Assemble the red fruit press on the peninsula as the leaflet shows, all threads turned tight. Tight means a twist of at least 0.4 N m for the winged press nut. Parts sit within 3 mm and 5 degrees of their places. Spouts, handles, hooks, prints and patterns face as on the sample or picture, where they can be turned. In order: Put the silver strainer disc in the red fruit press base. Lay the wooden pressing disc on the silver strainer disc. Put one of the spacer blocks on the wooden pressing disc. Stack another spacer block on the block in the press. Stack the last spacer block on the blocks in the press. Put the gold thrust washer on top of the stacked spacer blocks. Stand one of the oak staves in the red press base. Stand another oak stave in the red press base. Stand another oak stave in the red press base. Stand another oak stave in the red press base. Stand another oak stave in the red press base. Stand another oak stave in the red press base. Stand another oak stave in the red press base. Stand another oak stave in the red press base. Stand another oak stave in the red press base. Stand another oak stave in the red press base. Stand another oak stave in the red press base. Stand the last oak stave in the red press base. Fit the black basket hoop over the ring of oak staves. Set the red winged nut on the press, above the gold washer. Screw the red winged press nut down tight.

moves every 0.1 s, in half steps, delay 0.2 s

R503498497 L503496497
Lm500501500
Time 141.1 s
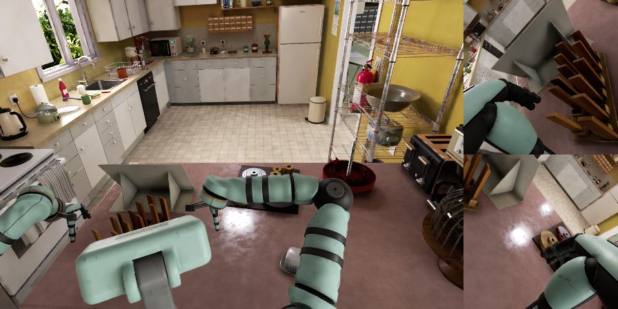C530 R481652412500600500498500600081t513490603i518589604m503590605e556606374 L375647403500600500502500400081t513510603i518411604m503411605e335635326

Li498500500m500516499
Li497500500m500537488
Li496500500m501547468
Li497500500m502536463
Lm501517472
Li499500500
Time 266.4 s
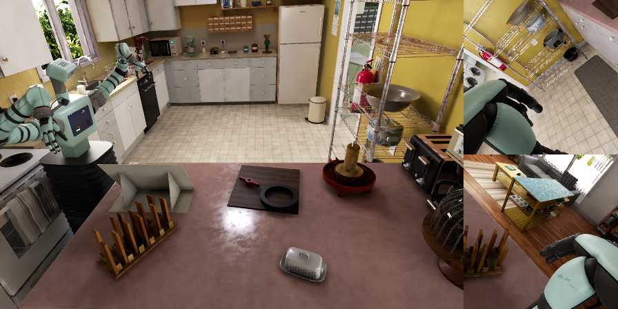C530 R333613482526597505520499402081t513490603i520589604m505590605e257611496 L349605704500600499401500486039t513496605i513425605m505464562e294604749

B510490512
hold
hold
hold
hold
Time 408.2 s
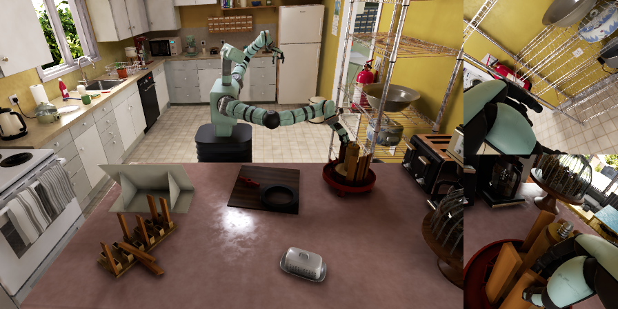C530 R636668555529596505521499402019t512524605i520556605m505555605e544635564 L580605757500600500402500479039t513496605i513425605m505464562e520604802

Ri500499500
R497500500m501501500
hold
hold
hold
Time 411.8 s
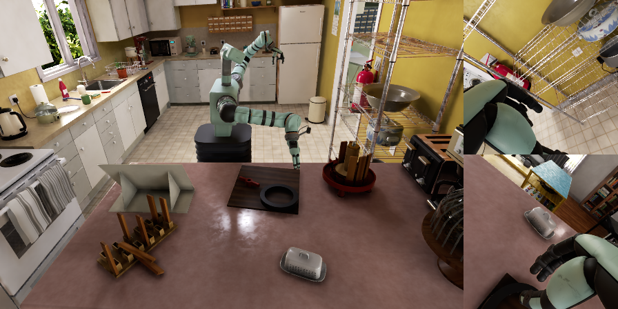C530 R564669510513599497479500402021t513522605i520556605m506556605e484615545 L578605757499600500402499479039t513496605i513425605m505464562e514604802

B446500499
B440500499
B437500499
B436500499
B436500499
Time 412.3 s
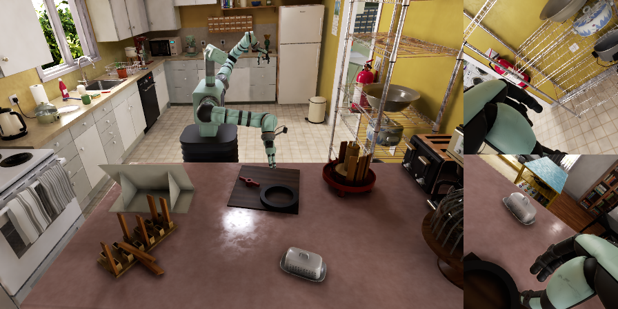C530 R533668512514599497479500402021t513522605i520556605m506556605e454615548 L547604760500600500402500479039t513496605i513425605m505464562e484604805

B437500499
B441500499
B447500499
B455500499
B464500499
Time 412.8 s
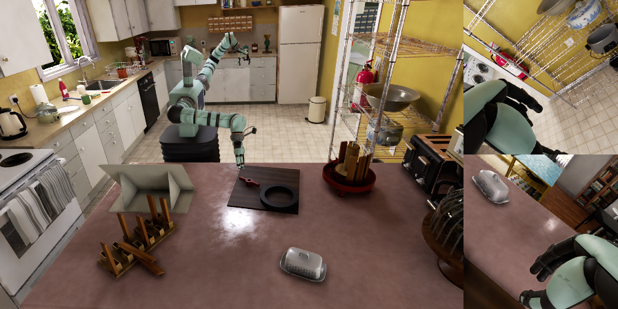C530 R498668515514599497479500402021t513522605i520556605m506556605e421616551 L513604762500600500402500480039t513496605i513425605m505464562e452604807

B475500500
B486500500
hold
hold
hold
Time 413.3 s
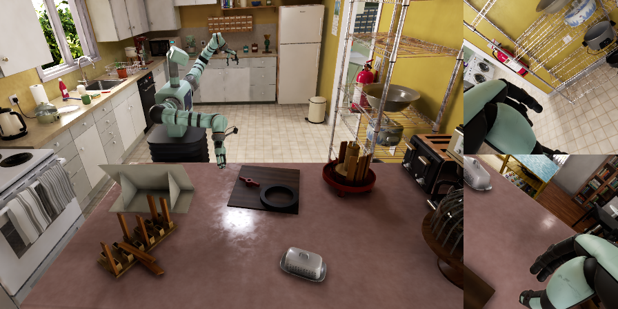C530 R482668516515599496478500402021t513522605i520556605m506556605e409616552 L498604764500600500402500480039t513496605i513425605m505464562e441604808

hold
hold
hold
hold
hold
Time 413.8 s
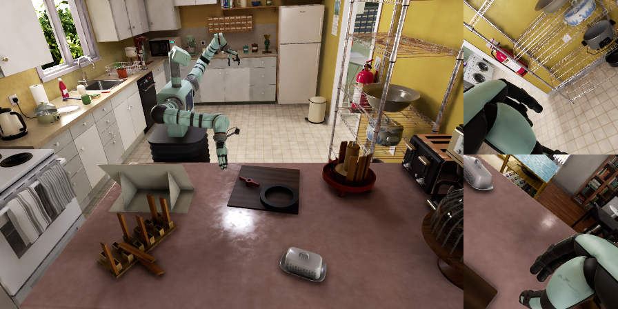C530 R484668516514599496478500402021t513522605i520556605m506556605e409615552 L500605763500600500402500480039t513496605i513425605m505464562e440604809

hold
R482500490500504500500
R458498476501506501500
R437496463501510504500
R419494453501514504500
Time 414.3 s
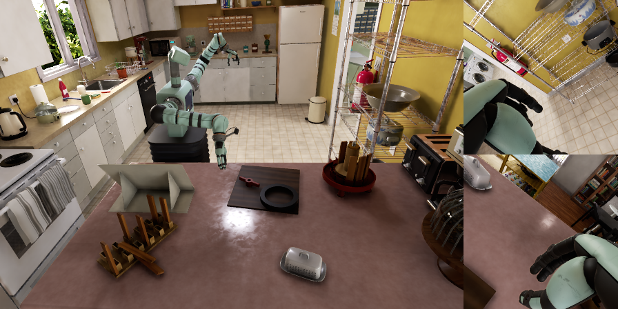C530 R481668514514599496476500403021t513522605i520556605m506556605e406614553 L500605763500600500402500480039t513496605i513425605m505464562e440604809

R412494446501516504500
R409494443503516506500
R412494443503516506500
R412494443501516504500
R409494443501516504500
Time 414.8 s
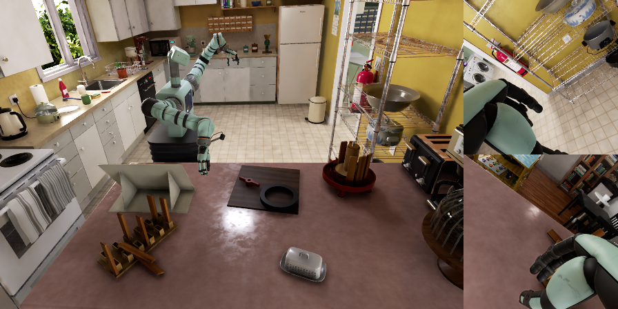C530 R459666500509600497464501407021t513522605i520556605m506556605e397606556 L499605763500600500402500480039t513496605i513425605m505464562e441604809

R408494444503516506500
R408496444503516506500
R411500444501516504500
R414506447500516506500
R419514450501516507500
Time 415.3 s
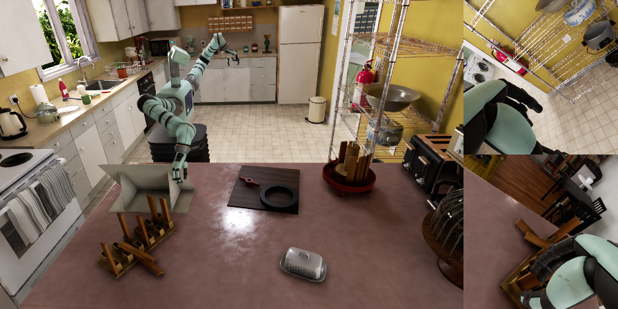C530 R434665483505600499450501413021t513522605i520556605m506556605e394604558 L500605763500600500402500480039t513496605i513425605m505464562e441604809

R437518460501512504500
R457518472500508503500
R478512488
hold
R498500504
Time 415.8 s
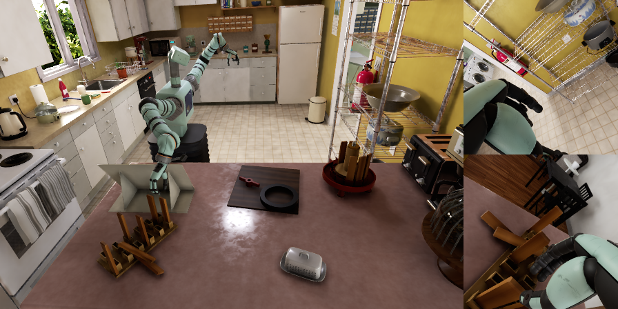C530 R417668472501600500440500420021t513522605i520556605m506556605e397608555 L500605763500600500402500480039t513496605i513425605m505464562e441604809

hold
hold
L497502503
hold
R500502503
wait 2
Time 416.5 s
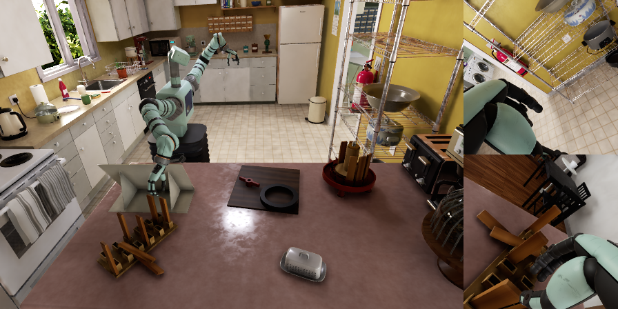C530 R417668472500600500440500420021t513522605i520556605m506556605e397608556 L499604763500600500402500480039t513496605i513425605m505464562e440604809

hold
R500514503
R503528500
R503534500
R503536500
R501532501
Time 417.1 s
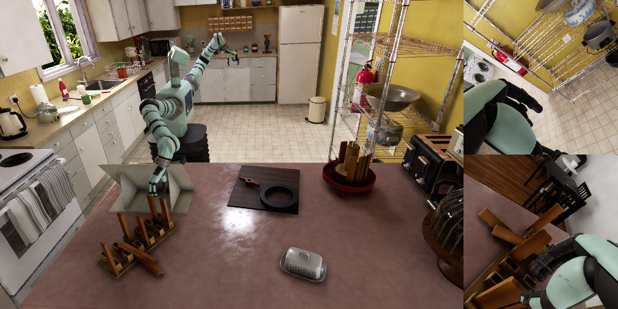C530 R418672472500600500441500420021t513522605i520556605m506556605e398610555 L499605763500600500402500480039t513496605i513425605m505464562e440604809

R499526501
R497514503501500499500
hold
hold
hold
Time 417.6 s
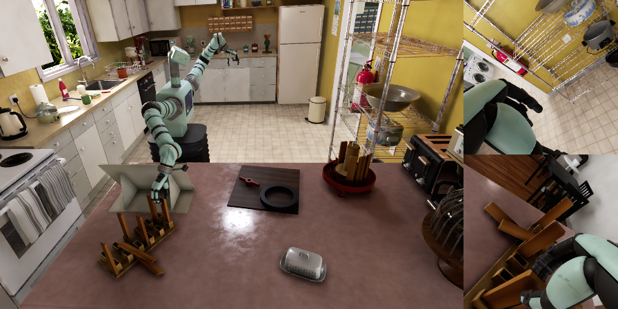C530 R418679472501600500440501420021t513522605i520556605m506556605e399612554 L499605763500600500402500480039t513496605i513425605m505464562e440604809

hold
R499502501t500504500i500499501m500497500
Rt500506500i500497501m500495500
Ri500496500m500495500
Rt500506500i500494500m500495500
Rt500505500i500494500m500495500
Rt500505500i500494500m500495500
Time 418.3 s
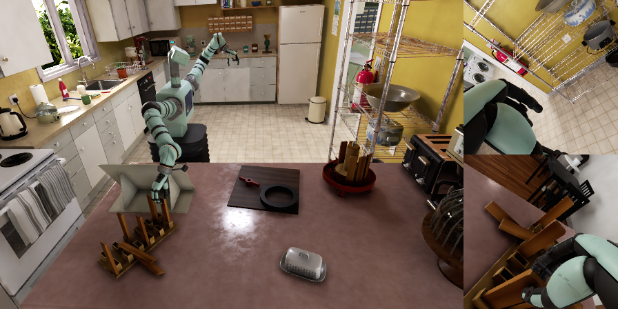C530 R418679472501600500440501420012t513527605i520553606m506551605e399612554 L499605763500600500402500480039t513496605i513425605m505464562e440604809

Rt500502499i500498499m500499499
Rt500508497i500497498m499497498
Rt501514495i499495498m499495497
Rt501517494i499493498m499493497
Ri499492497
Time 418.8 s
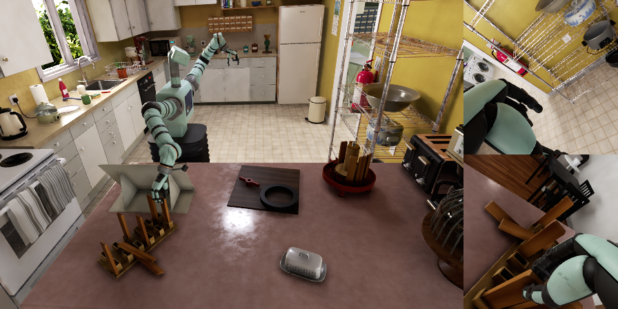C530 R418679472501600500441501420007t513530605i520549605m505549605e399612554 L499605763500600500402500480039t513496605i513425605m505464562e440604809

hold
Ri498492497
Rt502515494
hold
R497498503
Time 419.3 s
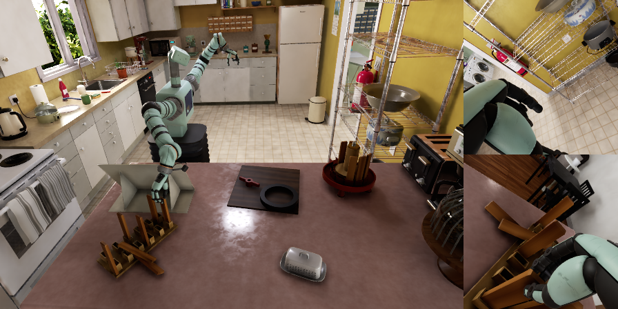C530 R418679472501600500441501420006t512531605i520549605m505549605e399612554 L499605763500600500402500480039t513496605i513425605m505464562e440604809

R497492503
R499486501
R499476501
R501464504
R511450512499496501500
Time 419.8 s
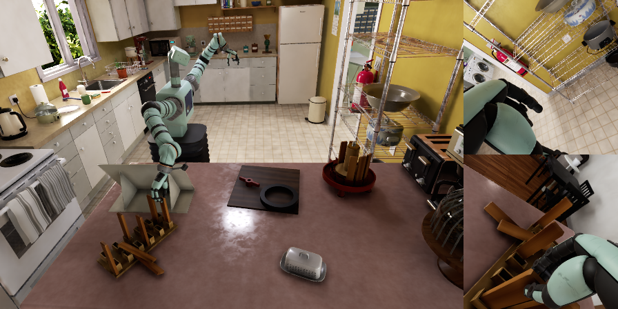C530 R418677472501600500440501420006t513531604i520549605m505549605e399611554 L499604763500600500402500480039t513496605i513425605m505464562e440604809

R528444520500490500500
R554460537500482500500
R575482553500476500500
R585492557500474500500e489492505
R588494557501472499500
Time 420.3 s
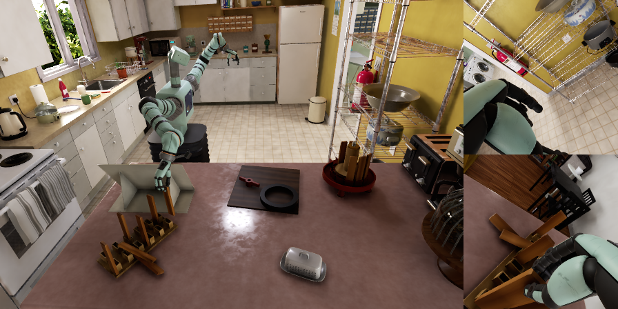C530 R428665478500600500449500414006t513531604i520549605m505549605e396605557 L499604763500600500402500480039t513496605i513425605m505464562e440604809

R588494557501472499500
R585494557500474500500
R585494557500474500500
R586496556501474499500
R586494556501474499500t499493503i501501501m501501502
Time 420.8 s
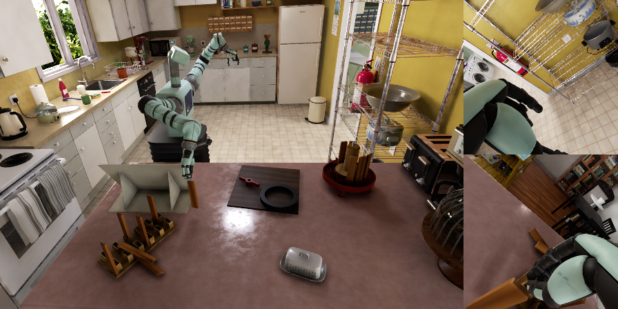C530 R452663493500600499473499404000t513539602i519545604m505544603e397606556 L499605763500600500402500480039t513496605i513425605m505464562e440604809

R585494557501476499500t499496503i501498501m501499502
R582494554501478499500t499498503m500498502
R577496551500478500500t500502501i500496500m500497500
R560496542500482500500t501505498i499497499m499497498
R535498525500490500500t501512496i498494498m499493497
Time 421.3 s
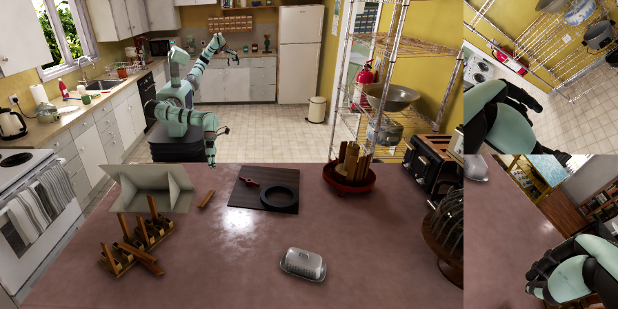C530 R476661509500600500495500400000t512535605i520544605m505544606e406612553 L500605763500600500402500480039t513496605i513425605m505464562e440604809

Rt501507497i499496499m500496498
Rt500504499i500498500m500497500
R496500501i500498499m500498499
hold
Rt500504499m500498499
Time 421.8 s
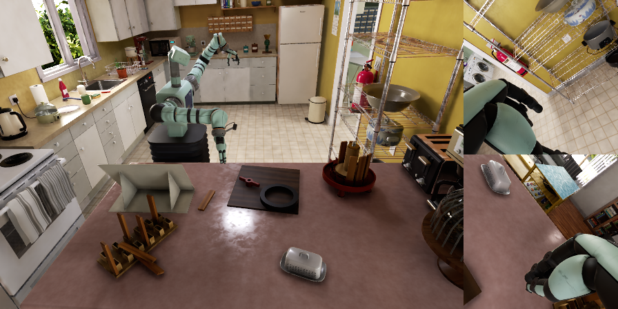C530 R482660513499600500502500400000t513536604i520543606m505542606e408614552 L499605763500600500402500480039t513496605i513425605m505464562e440604809

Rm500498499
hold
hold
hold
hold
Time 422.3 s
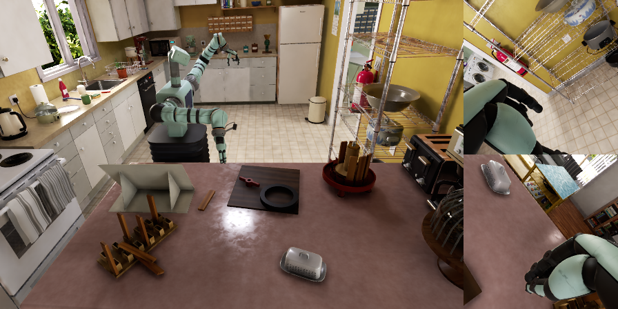C530 R482660513500600500502500400000t513536605i520543605m505542605e408614552 L499605763500600500402500480039t513496605i513425605m505464562e440604809

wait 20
Rt501503498m500498499
hold
Rt500504498
Rt500504499
Rt500502500i500502501
Rt499490502i501514503m499492490
Rt500476503i499528503m498489476
Rt498461500i494539499m500493464
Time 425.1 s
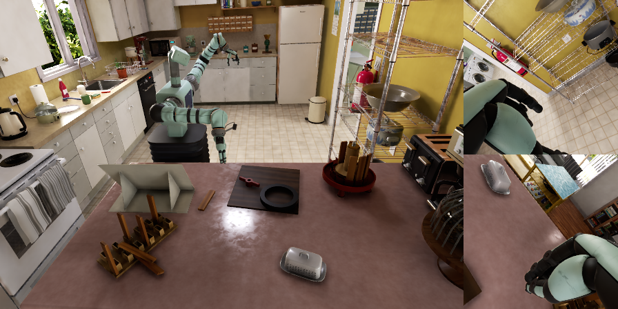C530 R482660513500600500502500400000t513535604i520544606m505542605e408614552 L500605763500600500402500480039t513496605i513425605m505464562e440604809

Rt501468499i494532497m501501470
Rt500474496i495520496
Ri497509497
Rm500501497
Rt500498500i498500500m500501497
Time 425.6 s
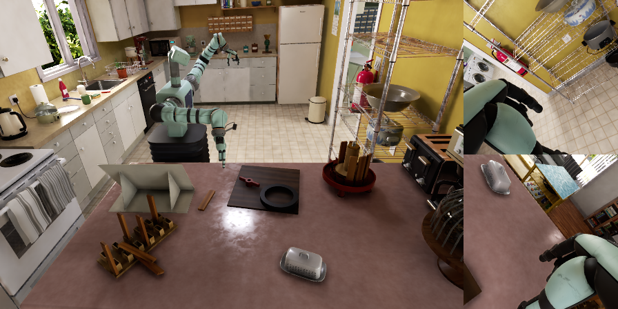C530 R482660513500600500502500400054t513494605i515586605m505535566e408614552 L500605763500600500402500480039t513496605i513425605m505464562e440604809

R496508504499494501500
R493516510498486504500i499499500m500501499
R488526514497478508500t500502501i500499500
R485532517498474510500t500507502i500495502m500500499
R485534519498472510500t500503501i500497501m500501500
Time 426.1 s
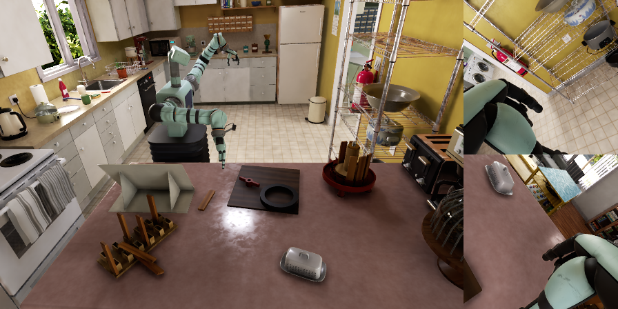C530 R482663514497600499509499400058t513491604i513587605m505536563e406613553 L500605763500600500402500480039t513496605i513425605m505464562e440604809

R485536519497470511500t500503501i500497501m500500499
R485536519497470511500t500499500i500502500m500500501
R487534518497470511500t500503500i500498500
R484536518496470510500i500498499
R485536519496470510500t500503499i500498499
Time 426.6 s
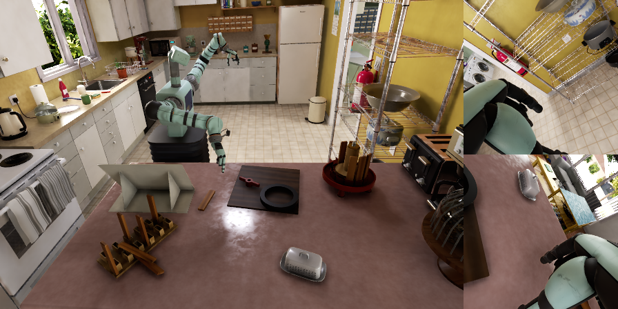C530 R478672519487599494537499407052t513495605i513582606m505537562e402610554 L499605763500600500402500480039t513496605i513425605m505464562e440604809

R485536519496470510500t500503500i500497499
R485534519494470508500t500503499i500497498m500500499
R484536518494472508500t500505500i500500499
R485536519494472508500i500510499
R484538521493470510500t500505500
